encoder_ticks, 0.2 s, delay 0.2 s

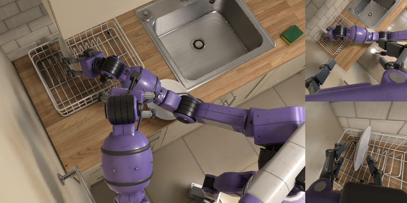R joints 58 16 17 65 -4 -64 34, 829 -328 1100, 77 -19 -61, -48 -81 -35, 75. L joints 113 38 -53 74 -71 94 -13, 525 -118 1435, 7 -43 -90, -99 -14 -1, 128. Torso joints 546. Camera 411 237 2473, 4 -33 -94, -96 -27 6
2705,2225,2245,2790,2003,1321,2436,75,3331,2479,1449,2892,1235,3115,1905,128,546

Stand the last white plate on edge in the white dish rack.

2672,2215,2234,2922,2000,1221,2420,75,3332,2479,1449,2893,1235,3115,1905,128,546
